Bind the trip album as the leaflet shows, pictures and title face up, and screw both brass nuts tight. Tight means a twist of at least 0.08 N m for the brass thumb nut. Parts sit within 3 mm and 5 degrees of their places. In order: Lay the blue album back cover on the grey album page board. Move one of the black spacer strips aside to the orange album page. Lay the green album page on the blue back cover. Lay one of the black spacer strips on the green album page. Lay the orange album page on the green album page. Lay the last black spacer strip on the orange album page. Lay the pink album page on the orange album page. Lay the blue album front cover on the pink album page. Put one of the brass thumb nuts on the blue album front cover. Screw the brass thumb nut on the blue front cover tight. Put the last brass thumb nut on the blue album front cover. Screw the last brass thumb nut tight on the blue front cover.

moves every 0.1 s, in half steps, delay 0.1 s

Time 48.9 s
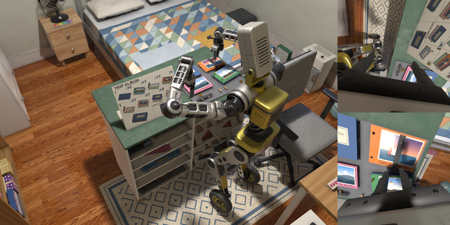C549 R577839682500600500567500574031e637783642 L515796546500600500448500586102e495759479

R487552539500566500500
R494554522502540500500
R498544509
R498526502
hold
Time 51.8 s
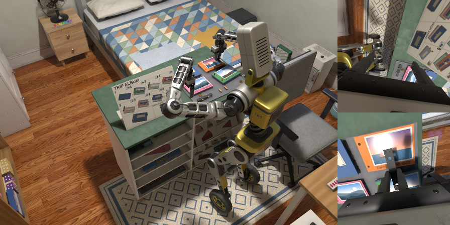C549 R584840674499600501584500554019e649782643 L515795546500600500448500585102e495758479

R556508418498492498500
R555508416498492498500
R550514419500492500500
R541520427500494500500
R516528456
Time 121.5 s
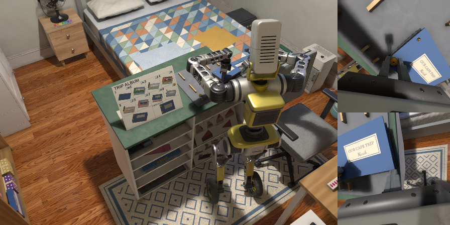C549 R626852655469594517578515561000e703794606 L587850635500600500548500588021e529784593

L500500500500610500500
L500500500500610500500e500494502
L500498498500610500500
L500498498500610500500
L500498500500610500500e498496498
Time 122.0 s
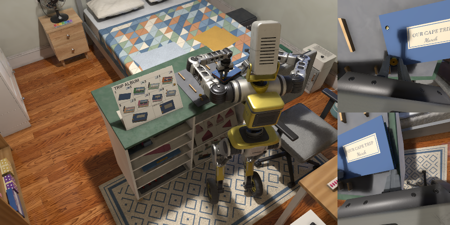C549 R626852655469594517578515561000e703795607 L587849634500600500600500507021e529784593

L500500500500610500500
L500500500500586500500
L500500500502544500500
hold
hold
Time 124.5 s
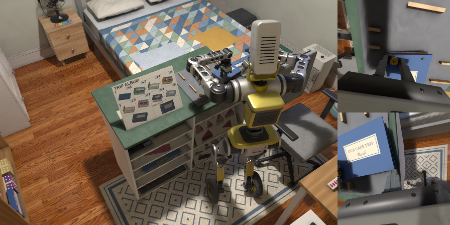C549 R626852655469594517578515561000e703794607 L587849634500600500441500581033e528785593

L500500500500390500500
L500500500500390500500e500500500
L500500500500390500500
L500500500500390500500
L500500500500390498500
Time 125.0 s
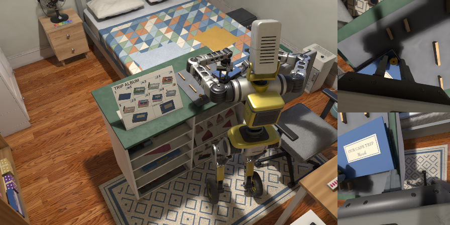C549 R626852655469594517578515561000e703794606 L587849634500600500400500493033e528786593

L500500500500390500500e498502498
L500500500500390500500
L500500500500390500500e500500500
L500500500500390500500
L500500500500390500500
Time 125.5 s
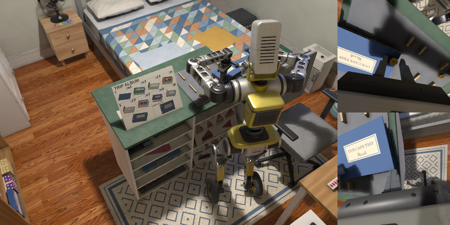C549 R626852655469594517578515561000e703794607 L587849634500600500452500412033e528787593

L500500500500398500500e498504498
L500500500500434500500
hold
hold
L500500500500500500481
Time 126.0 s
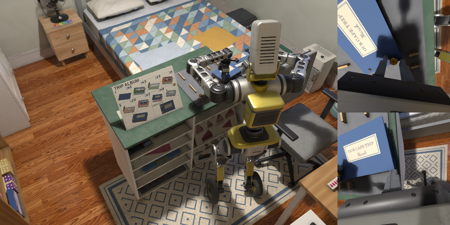C549 R626852655469594517578515561000e703794607 L587849634500600500500500400033e528787593

hold
hold
hold
L500500500500508500500
L500500500500544500500
L500500500500586500500e500496500
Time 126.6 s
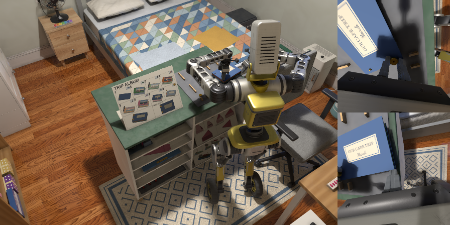C549 R626852655469594517578515561000e703794607 L587849634500600500487500401021e528787593

L500500500500606500500
L500500500500610500500
L500500500500610500500e498490500
L500500500500610500500
L500500500500610500500
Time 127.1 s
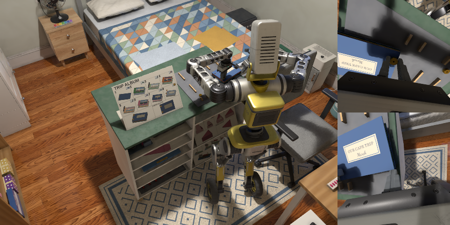C549 R626853655469594517578515561000e703795607 L587849634500600500410500457021e528786593

L500500500500610500500
L500500500500610500500e500494500
L500500500500610500500
L500500500500610500500
L500500500500610500500
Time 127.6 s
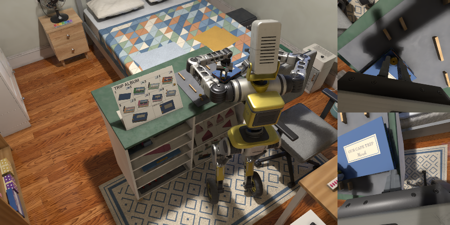C549 R626852655469594517578515561000e703794607 L587849634500600500410500544021e528785593

L500500500500610500500e500496500
L500500500500610500500
L500500500500610500500
L500500500500610500500e502496502
L500500500500610500500
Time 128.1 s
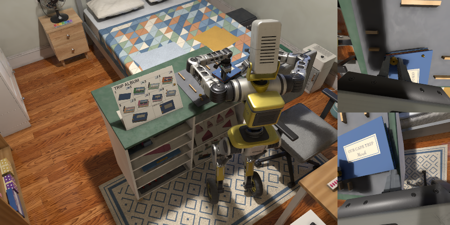C549 R626853655469594517578515561000e703794606 L587849634500600500499500600021e528785593

L500500500500610500500
L500500500500610500500
L500500500500610500500e502494502
L500500500500610500500
L500500500500610500500
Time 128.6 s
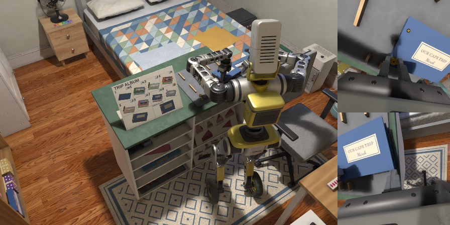C549 R626852655469594517578515561000e703794606 L587850634500600500578500562021e528784593

L500498500500610500500
L500498500500610500500e498492500
L500500500500610500500
L500498500500604500500
L500498500500566500500
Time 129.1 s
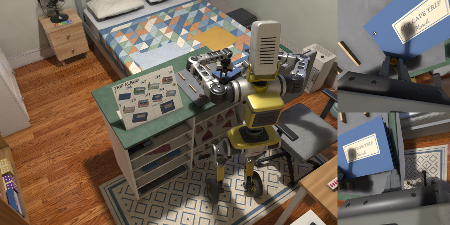C549 R626852655469594517578515561000e703795607 L587849634500600500591500460021e529784593

L500500500502526500500
hold
hold
L500500500500498500514
L500498500500498500512
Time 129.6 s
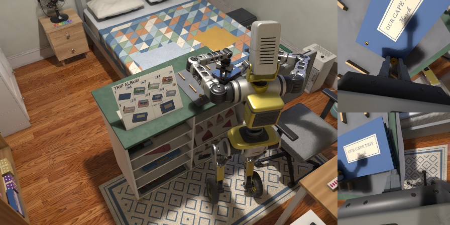C549 R626852655469594517578515561000e703795607 L587850634500600500586500450035e528784593

hold
L500500500
L500502500500494500500
L500502500500456500500
L500500500500414500500
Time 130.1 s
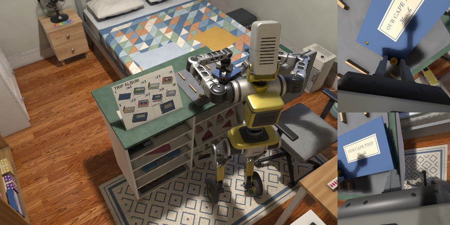C549 R626852655469594517578515561000e703795607 L587849634500600500589500454033e528784593

L500500500500394500500e500498500
L500500500500390500500
L500500500500390500500
L500500500500390500500
L500500500500390500500e498498498
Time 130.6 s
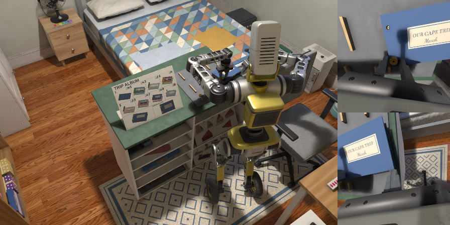C549 R626852655469594517578515561000e703795607 L587849634500600500588500547033e528785593

L500500502500390498500
L500500502500390500500
L500500500500390500500e500498500
L502500500500390500500
L500500500500390500500
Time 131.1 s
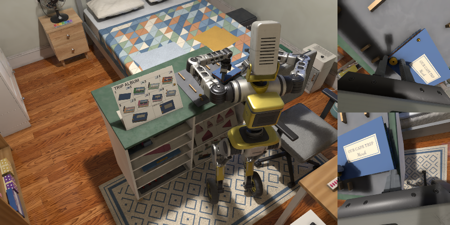C549 R626853655469594517578515561000e703795607 L587849634500600501507499600033e528785593

L500500500500390500500
L500500500500390500500e500498500
L500500500500390498500
L500500500500390498500
L500500500500390500500
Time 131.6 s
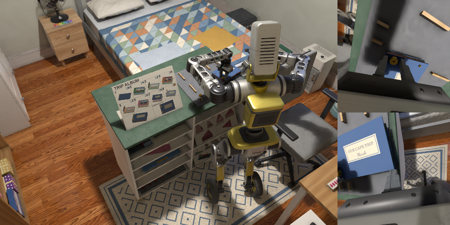C549 R626853655469594517578515561000e703795607 L587849634500600500420500559033e528786593

L500500500500390500500e500502500
L500500500500390500500
L500500498500390500500e500500500
L500500498500390500500
L500500500500390498500e500500500
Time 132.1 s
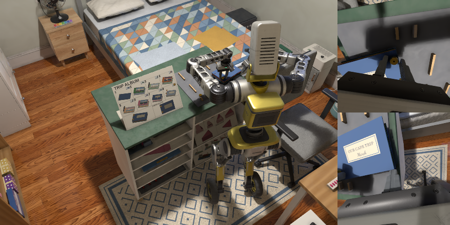C549 R626852655469594517578515561000e703795607 L587849634500600500407500464033e528786593

L500500500500390498500
L500500500500390500500
L500500500500390500500e500504500
L500500500500398500500
L500500500500434500500
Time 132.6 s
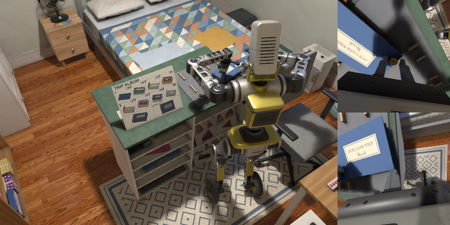C549 R626853655469594517578515561000e703795607 L587849634500600500480500402033e528787593

hold
hold
L500500500500500500481
hold
hold
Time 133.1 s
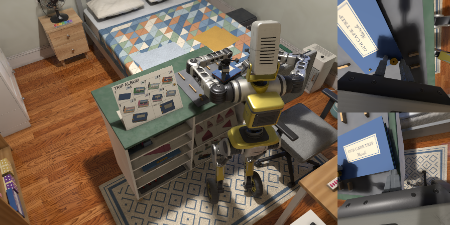C549 R626852655469594517578515561000e703795607 L587849634500600500500500400020e528787593

hold
L500500500500508500500
L500500500500542500500e500494500
L500500500500580500500
L500500500500600500500
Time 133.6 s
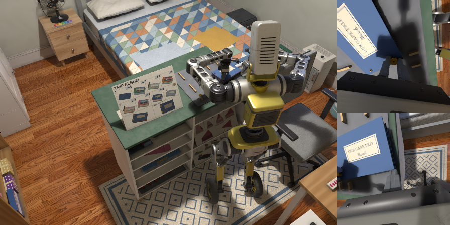C549 R626852655469594517578515561000e703794607 L587849634500600500480500402020e528787593

L500500502500604500500
L500500502500604500500e500494502
L500500502500604500500
L500500500500604500500
L500500500500602500500e500492500
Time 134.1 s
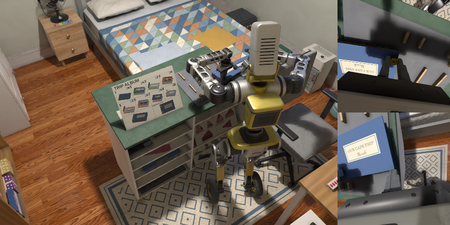C549 R626853655469594517578515561000e703796607 L587849634500600500409500459020e528786593

L500500500500602500500
L500500500500604500500
L500500500500604500500
L500500500500604500500e500496500
L500500500500604500500
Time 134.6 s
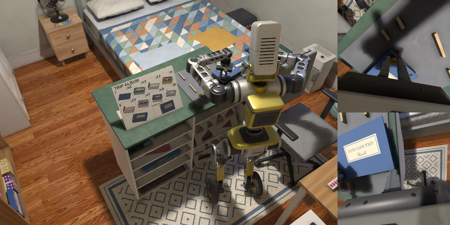C549 R626853655469594517578515561000e703795607 L587849634500600500413500550020e528786593

L502500500500604500500
L502500500500604500500
L500500500500604500500e500494500
L500500500500604500500
L500500500500602500500
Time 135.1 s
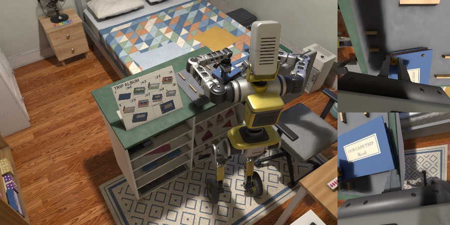C549 R626852655469594517578515561000e703795607 L587849634500600500500500600020e528785593

L500500500500602500500
L500500500500602500500e500496500
L500500500500590500500
L500500498500578500500
L500500498500572500500
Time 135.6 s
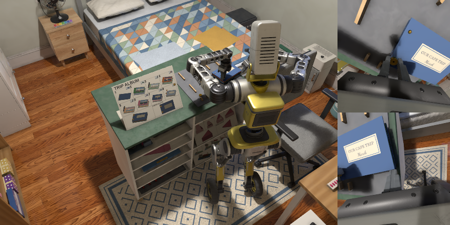C549 R626852655469594517578515561000e703795607 L587849635500600500570500571020e529785593

L500500500500570500500
L500500500500570500500e500496500
L500500500500572500500
L500500500500572500500
L502500500500572500500
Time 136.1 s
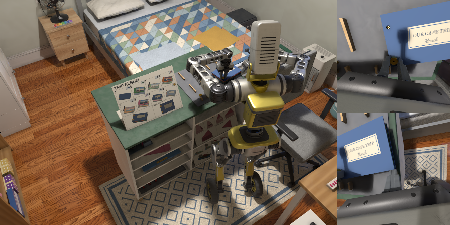C549 R626852655469594517578515561000e703795607 L587850634500600500599500515021e528785593

L502500500500572500500
L502500500500566498500e498492500
L500500500500542498500
hold
L500498500
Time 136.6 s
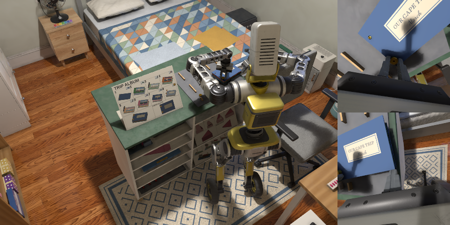C549 R626852655469594517578515561000e703796607 L587850634500600500593500464020e528784593

hold
L500498500500500500514
L500500500500500500513
L500500500
hold
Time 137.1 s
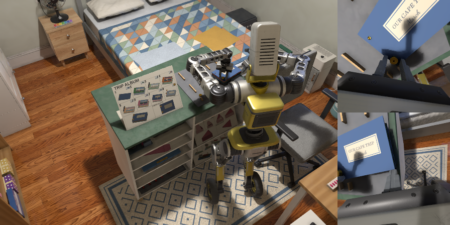C549 R626852655469594517578515561000e703796607 L587849634500600500593500464033e528784593

hold
hold
L498474498
L491450494500496500500
L474446483500480500500
L457460469500460500500
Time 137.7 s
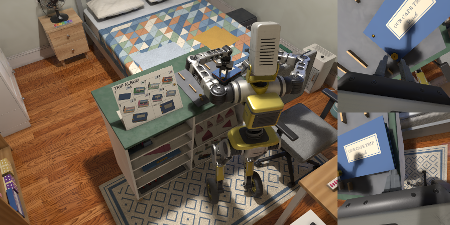C549 R626852655469594517578515561000e703796607 L585842633500600500595500470033e525780592

L452476462500438500500
L452490462500422500500e451484469
L452498464498416500500
L452500464498414500500
L452502464498414500500
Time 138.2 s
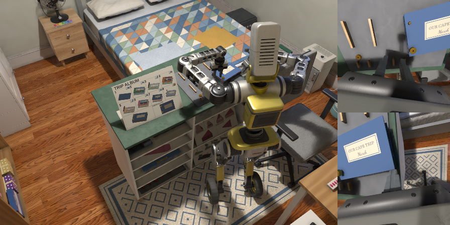C549 R626853655469594517578515561000e703796607 L572838623500600500593500537033e512777583

L452502464500414500500
L452502464500416500500
L452502464498416500500e459494457
L452502464498414500500
L454500464500414500500
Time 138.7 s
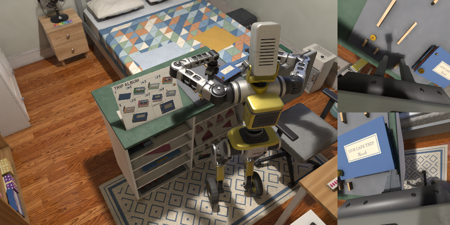C549 R626852655469594517578515561000e703796607 L558839612500600500532500595033e500777572

L452502464500414500500
L452504464498414500500
L454512464498414500500e470502451
L459522467500416500500
L467536476500424500500
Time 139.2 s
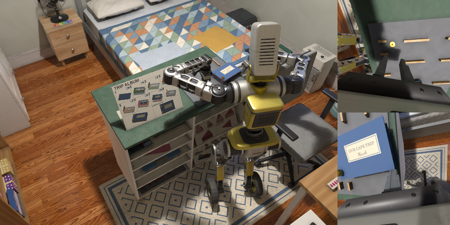C549 R626852655469594517578515561000e703796607 L546842603500600501457499590033e491778558

L476550482498434500500
L488550490498460500500
L495542495
L500524498
L500508500
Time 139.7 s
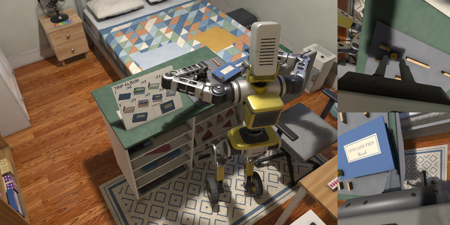C549 R626853655469594517578515561000e703796607 L544852601500600500436500577033e490783556

hold
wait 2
Re498490500 L500510502500484500500e503494504
L500520502500470500500
L500526500500464500500
L502528500500466500500
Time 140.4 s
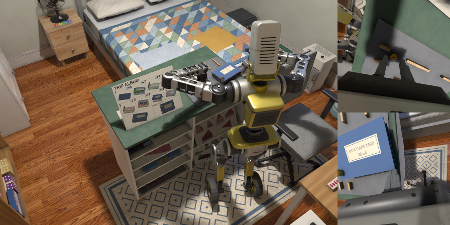C549 R626852655469594517578515561000e703794607 L544855602500600500426500568033e490783556

L500526502502476500500
L500526500500488500500
L500516498500496500500
hold
L500500500
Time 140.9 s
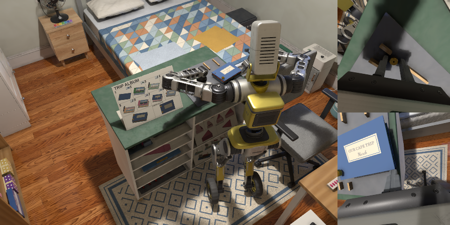C549 R626853655469594517578515561000e703795607 L544861602500600500417500556033e491786557

L500500500500500500481
hold
hold
hold
hold
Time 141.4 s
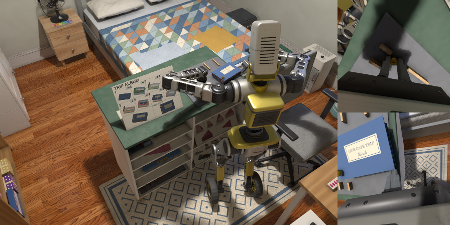C549 R626852655469594517578515561000e703795607 L544861602500600500417500556020e491786557

hold
L500478500
L500456502500498500500
L500438502500488500500
L503430504500474500500
L506436509500456500500e501474506
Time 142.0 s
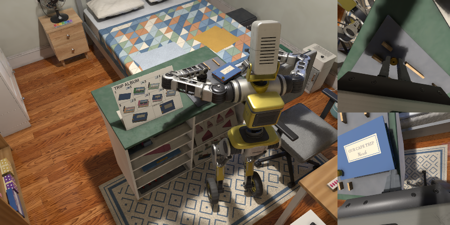C549 R626852655469594517578515561000e703795607 L544851602500600500414500551020e490782556

L511450516500442500500e509478517
L517464527500436500500e514486528
L521476535500434500500e517490533
L524486538500434500500e522490539
L526492542500434498500
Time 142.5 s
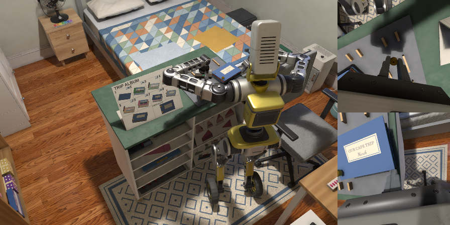C549 R626853655469594517578515561000e703794607 L549840609500600500400500492020e494778563

L529498543500434498500
L528502541500434500500
L526504542500434500500
L526502542502434500500
L526502542502434500500
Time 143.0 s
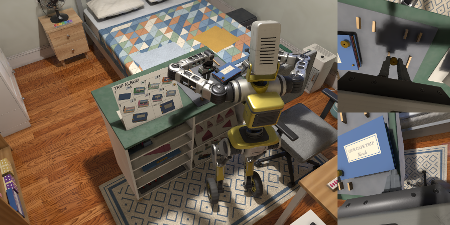C549 R626852655469594517578515561000e703795607 L556840621500600500423500437020e502778574

L526502542502434500500e531496533
L526502542500434500500
L526502542500436500500
L526504542500434500500
L526504542502434500500
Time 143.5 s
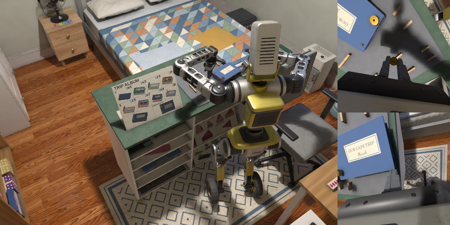C549 R626852655469594517578515561000e703795607 L563841632500600500472500404020e511779583

L527506544502434500500
L525510544500436500500e543502531
L523514544500440500500e542504529
L521516545502448500500e539506525
L516520542502468500500
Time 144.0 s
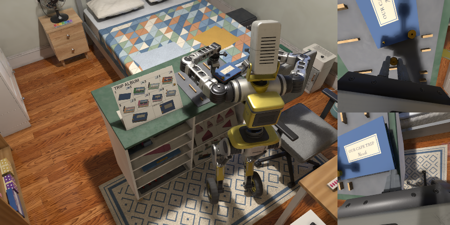C549 R626853655469594517578515561000e703794607 L570844643500600500528500404020e522780590

L513518536
L508512521
hold
hold
hold
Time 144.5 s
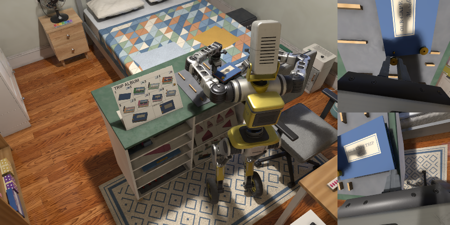C549 R626852655469594517578515561000e703794607 L571846648500600501533500405020e526782592

hold
L507502505500502500500
L514504510498504500500
L516506511498506500500
L514504508
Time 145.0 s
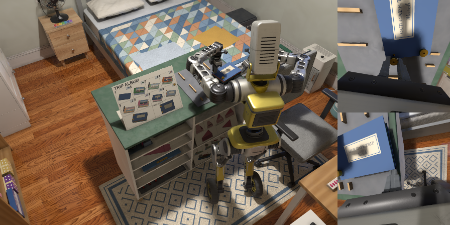C549 R626853655469594517578515561000e703794607 L574847650500600499530500405020e529782594

L507506503502502500500
L502508502
L500510500
L500510500
hold
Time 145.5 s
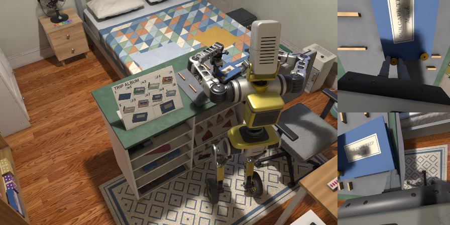C549 R626852655469594517578515561000e703794607 L575849650500600500529500404020e530784594

hold
hold
hold
L498500502500546500500
L498500502500590500500
L500500502500608500500e502498502
